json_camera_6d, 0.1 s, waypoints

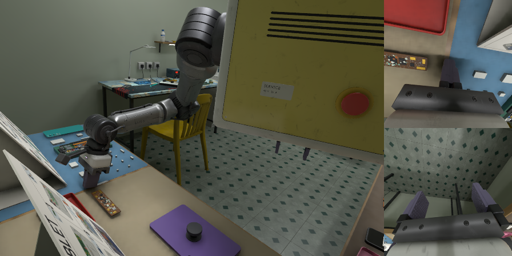R 397 98 945, -9 93 37, 91 22 -34, 94. L -309 167 717, -25 95 19, -71 -32 63, 0. Base. Camera 1310, 9 -93 -37
{"right": {"position": [0.397, 0.098, 0.945], "rotation": [0.397, -0.305, 0.866, 0.914, 0.220, -0.341], "gripper": 0.094}, "left": {"position": [-0.309, 0.167, 0.717], "rotation": [-0.654, -0.024, -0.756, -0.712, -0.316, 0.627], "gripper": 0.000}, "base": [0.000, 0.000, 0.000]}

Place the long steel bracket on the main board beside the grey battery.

{"right": {"position": [0.397, 0.097, 0.945], "rotation": [0.397, -0.305, 0.866, 0.914, 0.220, -0.341], "gripper": 0.094}, "left": {"position": [-0.303, 0.167, 0.723], "rotation": [-0.655, -0.018, -0.756, -0.714, -0.314, 0.626], "gripper": 0.000}, "base": [0.000, 0.000, 0.000]}
